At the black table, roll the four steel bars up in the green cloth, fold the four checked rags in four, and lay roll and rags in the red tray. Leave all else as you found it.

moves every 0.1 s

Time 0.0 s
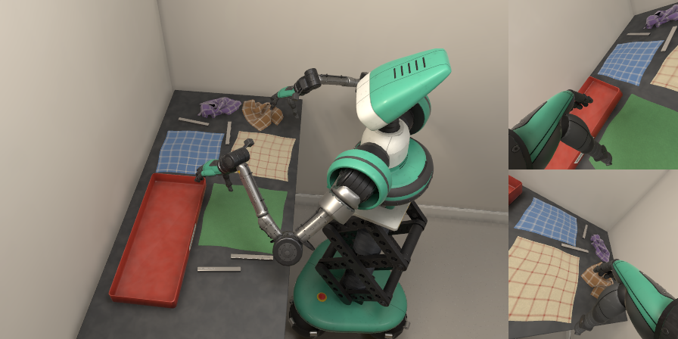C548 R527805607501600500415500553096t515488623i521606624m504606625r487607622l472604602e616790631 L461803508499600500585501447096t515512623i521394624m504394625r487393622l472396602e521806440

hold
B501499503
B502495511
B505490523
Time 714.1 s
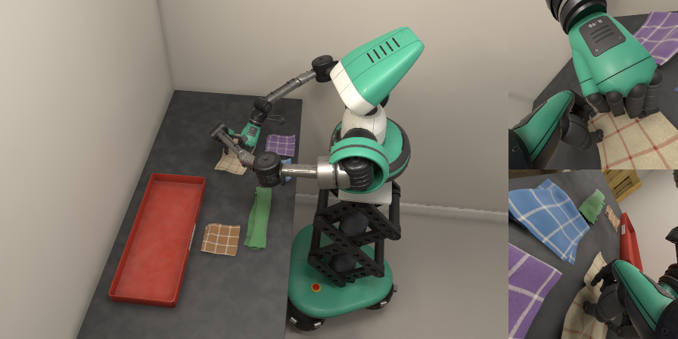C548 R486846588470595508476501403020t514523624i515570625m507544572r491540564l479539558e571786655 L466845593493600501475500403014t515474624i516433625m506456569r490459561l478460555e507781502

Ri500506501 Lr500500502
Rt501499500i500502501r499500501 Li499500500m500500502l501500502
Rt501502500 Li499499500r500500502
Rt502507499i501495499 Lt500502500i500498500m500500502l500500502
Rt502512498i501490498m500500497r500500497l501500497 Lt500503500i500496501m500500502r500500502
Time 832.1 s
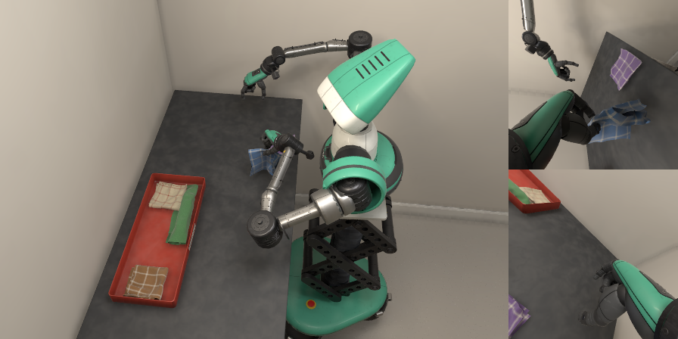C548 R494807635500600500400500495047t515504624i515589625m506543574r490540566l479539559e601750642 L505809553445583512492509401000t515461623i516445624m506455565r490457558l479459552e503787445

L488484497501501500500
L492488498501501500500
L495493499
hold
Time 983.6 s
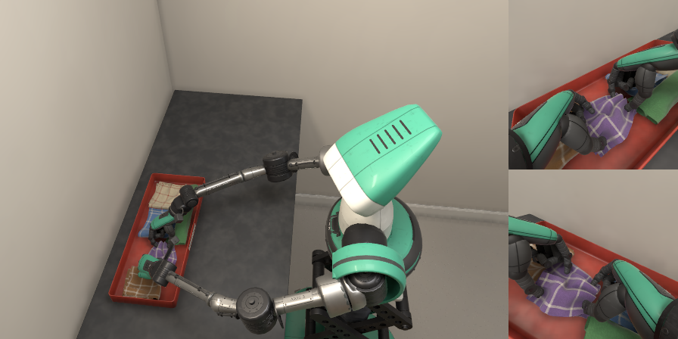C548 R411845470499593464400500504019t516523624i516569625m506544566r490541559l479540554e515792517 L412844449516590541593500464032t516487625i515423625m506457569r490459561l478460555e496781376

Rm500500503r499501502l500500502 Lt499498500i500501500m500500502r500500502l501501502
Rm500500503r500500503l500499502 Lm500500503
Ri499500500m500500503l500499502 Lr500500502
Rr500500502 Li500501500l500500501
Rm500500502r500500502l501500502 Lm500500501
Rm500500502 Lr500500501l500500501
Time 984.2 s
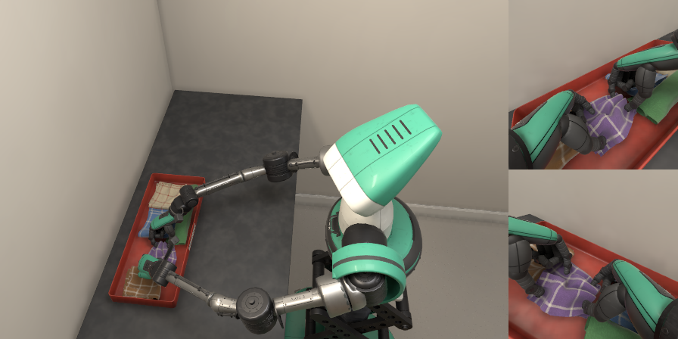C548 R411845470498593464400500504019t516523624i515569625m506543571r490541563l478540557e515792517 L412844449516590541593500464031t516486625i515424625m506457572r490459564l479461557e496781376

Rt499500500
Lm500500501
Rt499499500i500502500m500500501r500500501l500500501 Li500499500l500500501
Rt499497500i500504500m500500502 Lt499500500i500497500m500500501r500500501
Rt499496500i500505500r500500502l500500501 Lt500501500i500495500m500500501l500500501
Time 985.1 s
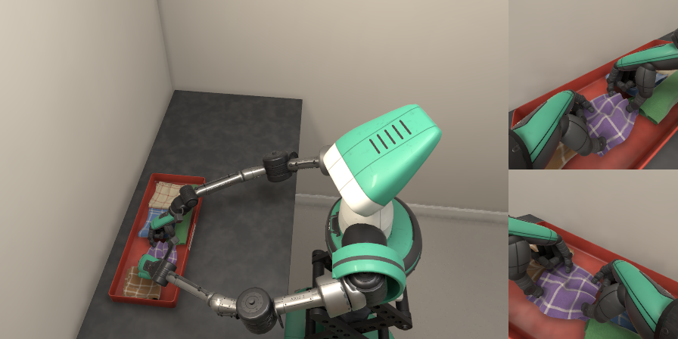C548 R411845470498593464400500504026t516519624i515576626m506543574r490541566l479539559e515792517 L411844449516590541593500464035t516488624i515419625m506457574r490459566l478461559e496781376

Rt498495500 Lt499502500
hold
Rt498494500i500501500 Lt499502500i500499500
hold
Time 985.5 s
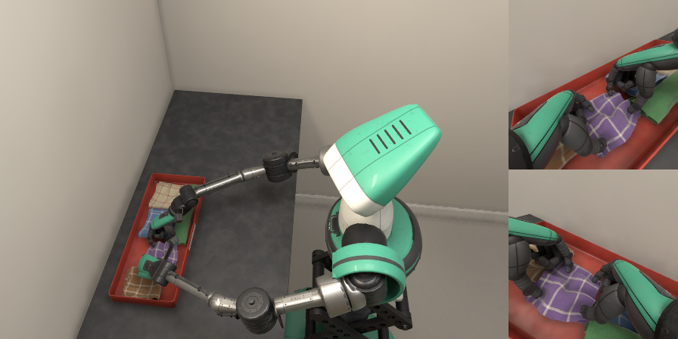C548 R411845470499593464400500504033t515514625i515579625m506543574r490541566l479540559e515792517 L411844449516590541593500464038t515490624i515417625m506457574r490459566l478461559e496781376

Rt498494500i500502500 Lt499503500i500498500
Rt499495499i500503500
Rt499495499i500503500 Lt499503500i500498500
Rt499495499i500503500 Li500498500
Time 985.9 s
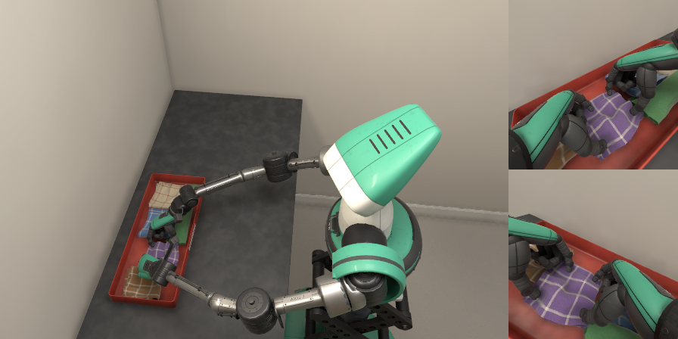C548 R411845470499593464400500504039t515509624i515582625m506543574r490541566l479540559e515792517 L411844449516590541593500464041t515493624i515415625m506457574r490459566l478461559e496781376

Rt499496500i500503500
Lt500501501
Rt499497500i500504500 Lt500502501i500499500
Rt499497500i500504500
Rt499497500i500505500 Lt500502500i500498500
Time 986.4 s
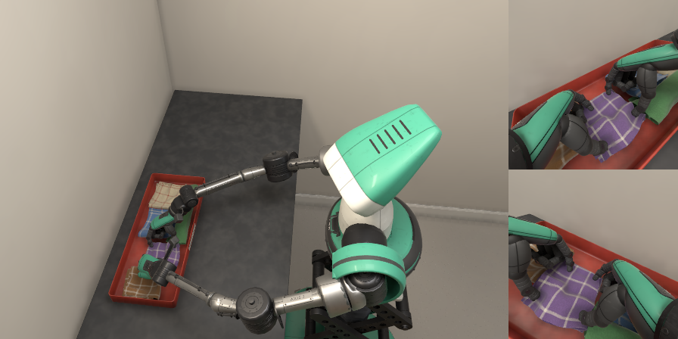C548 R411845470499593464400500504045t515505624i515586625m506543574r490541566l479540559e515792517 L411844449516590541593500464044t515494625i515414625m506457574r490459566l478461559e496781377

Rt499497500
R499501500t499497500i500503500 Lt500502499i500498500
R498501500t499496500i500503500
R498500500i500503500 L500501501t499502499i500499500
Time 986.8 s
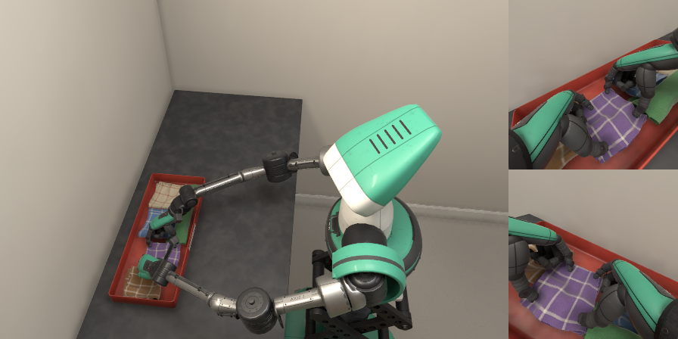C548 R411845470499593464400500504051t515501624i515591625m506543574r490541566l479540559e515792516 L411844449516590541593500464047t515496624i515412625m506457574r490459566l478461559e496781377

R498500500t499495500i500504500 L499501501t499502500i500499500
R498501500i499504500 Lt499502500i500499500
R498501500t499495500i499505500 Li500499500
R498500500t499496500i499506500 L500500500t499502500i500498500
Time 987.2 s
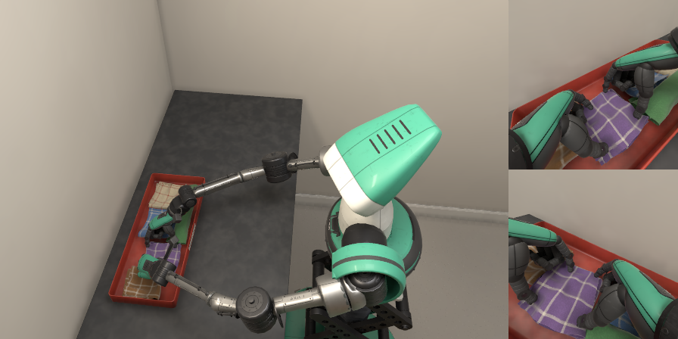C548 R410845470499593464400500504059t515496624i515597625m506543574r490541566l479540559e515792515 L411844449516590541593500464049t515497624i515411625m506457574r490459566l478461559e496781377

R498500500t499496500
R497500500t499495500i500502500
Ri501500500 L499500501i500499500
R498500500t500498499 Lt500501500
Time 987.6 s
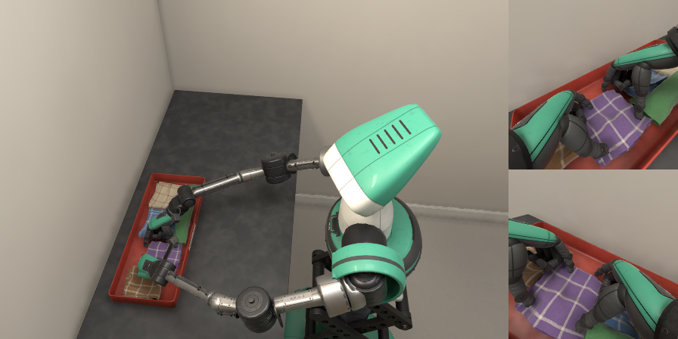C548 R409845470499593464400500504066t514491624i515599625m506543574r490541566l479540559e514791514 L411844449516590541593500464051t515499624i515409625m506457574r490459566l478461559e496781377

R498501500
hold
R499499499t500501501
R500497500t500503501 L500498500
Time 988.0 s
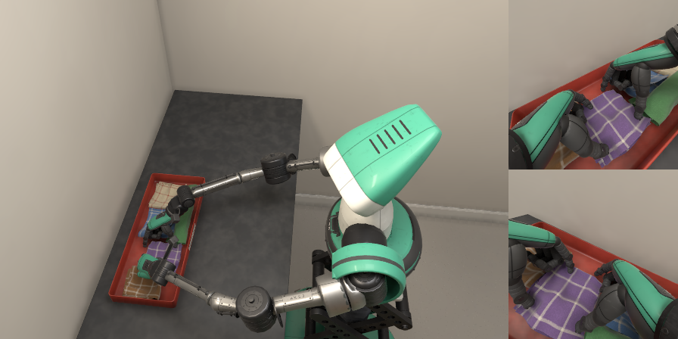C548 R409845470499593464400500504067t515490623i515600625m506543574r490541566l479540559e514791513 L411844449516590541593500464052t515500624i515409625m506457574r490459566l478461559e496781378

R500493500 L500493500t500499500
R500489501t500503501 L500488500
R500483500 L500483500
R500479500t500501500 L501479500
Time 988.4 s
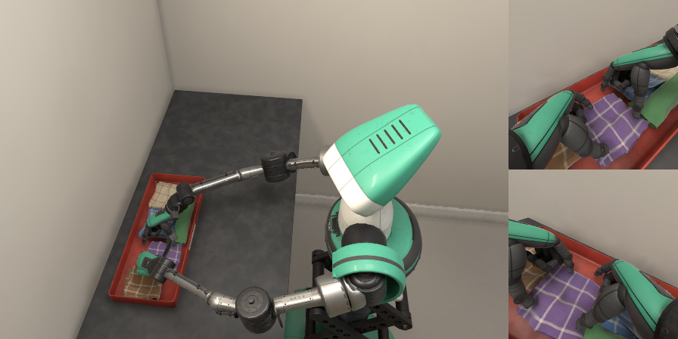C548 R409841470498593464400500504063t515493625i515600625m506543574r490541566l479540559e514790514 L411839449515590541593500464051t515499624i515409625m506457574r490459566l478461559e496779376

R500474499 L500474500
R501472500 L500472500
R501473500 L500473500e498484494
R500478500 L500478500
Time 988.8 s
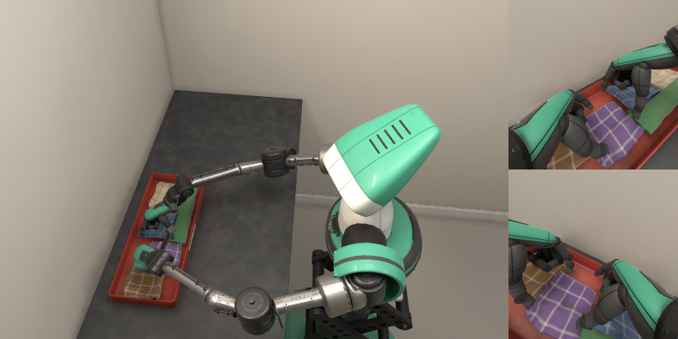C548 R409830470498593464400499504063t515494624i515600625m506543574r490541566l479540559e513787517 L411829449515590541593500464051t515499624i515409625m506457574r490459566l478461559e495774373

R500487500 L500487500
hold
hold
hold
R502497501 L502496499i500499500
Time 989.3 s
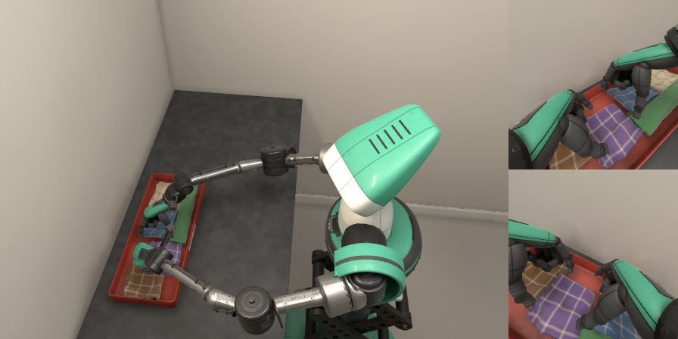C548 R409828470498593464400500504063t515494624i515600625m506543574r490541566l479540559e513786518 L411827449515590541593500464051t515499624i515409625m506457574r490459566l478461559e495772373

R505493502 L505492498t500501500i500498500
R509486503e504496515 L508486495
R514481504 L512481492t500502500i500498500
R521477509 L517477488
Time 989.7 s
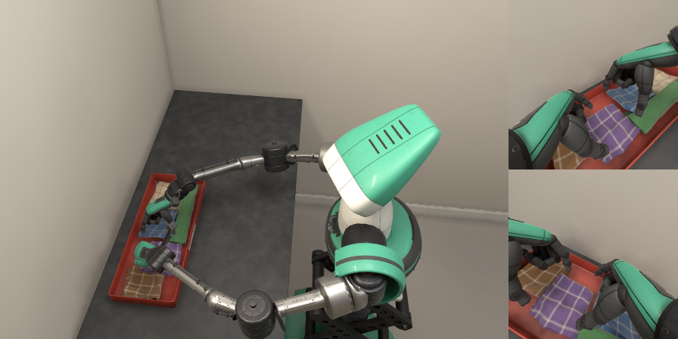C548 R412823471498593465400499504063t515494624i515600625m506543574r490541566l479540559e514785523 L414822447515590541593500464053t515500624i515407625m506457574r490459566l478461559e496769367

R527477513 L521476484499501501500t500502500i500498500
R533479517501499500500 L526479481498501501500i500499500
R537484521502498500500 L529482479497501502500i500499500e515484465
R542489525502498500500 L532488476497502502500e518484465
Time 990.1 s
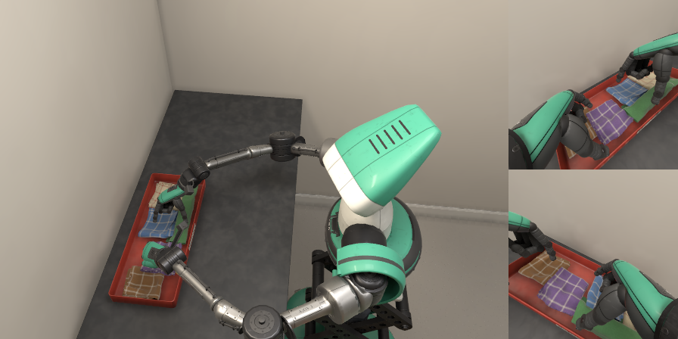C548 R424815478497594466400498503063t515494624i515600625m506543574r490541566l479540559e522785536 L423814440513591539593502464056t515502624i515405625m506457574r490459566l478461559e501763354

R544493527502498499500 L534492475497502502500t500501500i500499500e521488465
R545493528503498499500 L534494474496502502500
R546496528503498499500 L535495474496502502500t500501500i500499500
R546495528503498500500 L534494473496502502500
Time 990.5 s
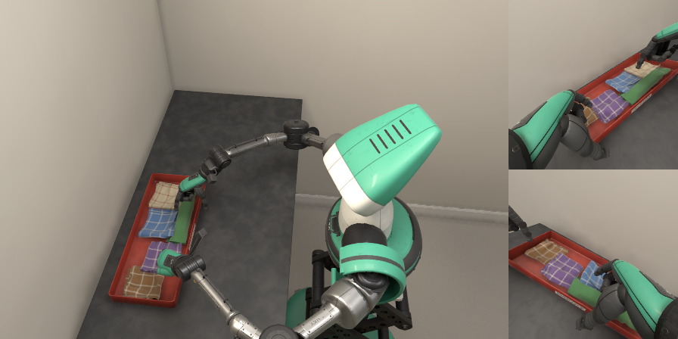C548 R441813489498595470400498501063t515494624i515600625m506543574r490541566l479540559e536784551 L436811430511593534592504462058t515503624i515404625m506457574r490459566l478461559e510759340

R546495528503498500500 L534495473496502502500t500501500i500499500
R545494529503498500500 L534495473496502503500
R546495529502498499500 L534495474496503503500t500501500i500499500
R546495529502498499500 L534494474496502502500
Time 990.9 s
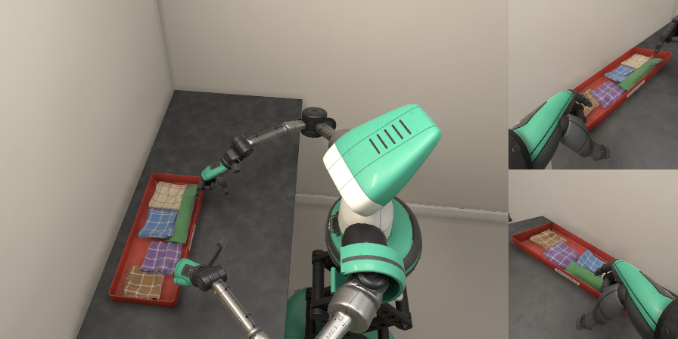C548 R459810500497596473400497499063t515494624i515600625m506543574r490541566l479540559e553779563 L450809419507595529591506459059t515504624i515402625m506457574r490459566l478461559e522759329

R546495528503498500500 L534494474496502502500t500501500i500499500
R544494528503498500500 L534495473496502502500
R542494527503498500500 L532495474496502502500t500501500
R537495524 L528496478496502502500
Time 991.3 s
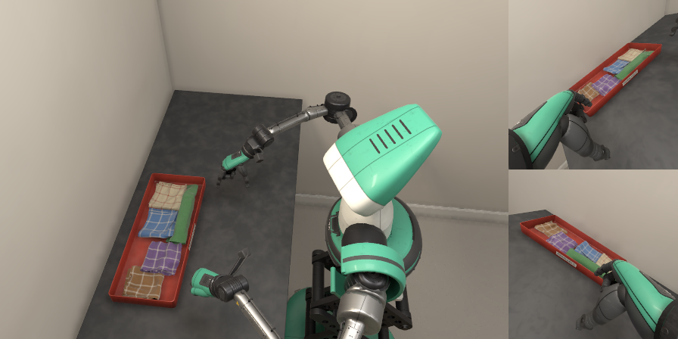C548 R475809510497597477400496497063t515494624i515600625m506543574r490541566l479540559e574767570 L462807410504597525590507457061t514505624i515401625m506457574r490459566l478461559e537760320

R531497519501499499500 L522496482497502502500
R521498514501499499500 L516498487
R513499509 L510498492499501500500
R506499504
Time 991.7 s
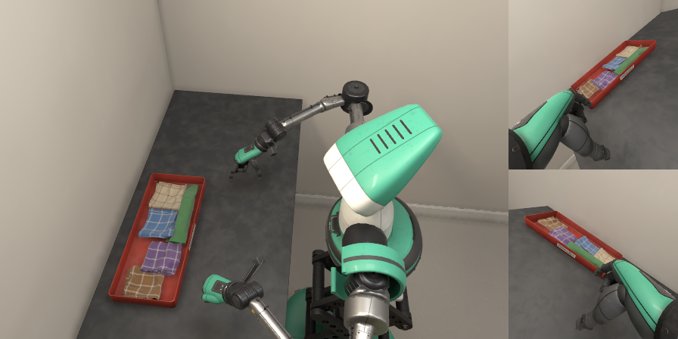C548 R487807517497598479400496495063t515494624i515600625m506543574r490541566l479540559e587757570 L470806403502598521589508456061t514505624i515401625m506457574r490459566l478461559e546761316

R502500502500500500500 L500500499
hold
L500500500
hold
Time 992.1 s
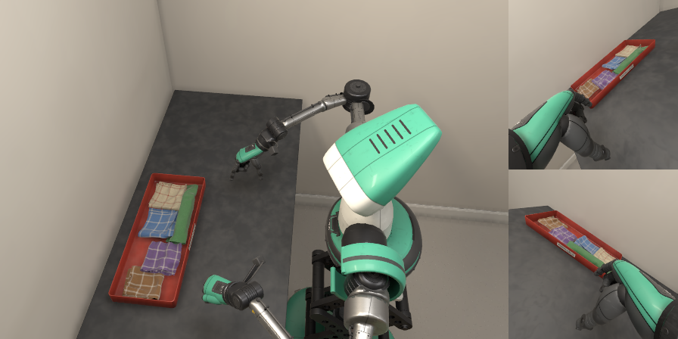C548 R487807517497598479400496495063t515494624i515600625m506543574r490541566l479540559e588756569 L470806403503598521589507455061t514505624i515401625m506457574r490459566l478461559e546761316

hold
hold
hold
hold
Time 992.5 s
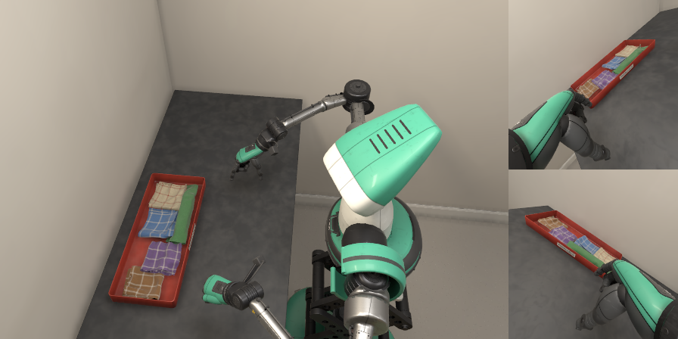C548 R487807517497598479400496495063t515494624i515600625m506543574r490541566l479540559e587756569 L471806403503598521589507455061t514505624i515401625m506457574r490459566l478461559e546761316

hold
hold
hold
hold
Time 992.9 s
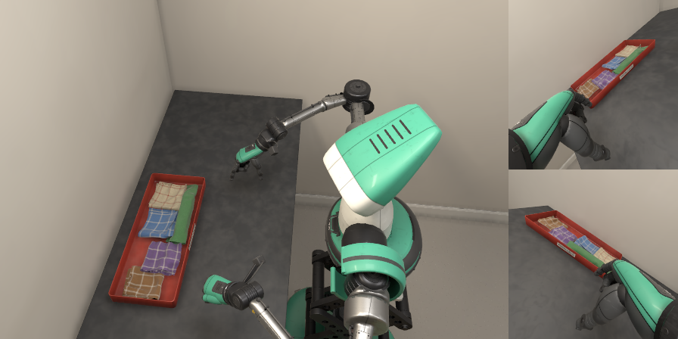C548 R487807517497598479400496495063t515494624i515600625m506543574r490541566l479540559e587756569 L470806403503598521589507455061t514505624i515401625m506457574r490459566l478461559e546761316

done
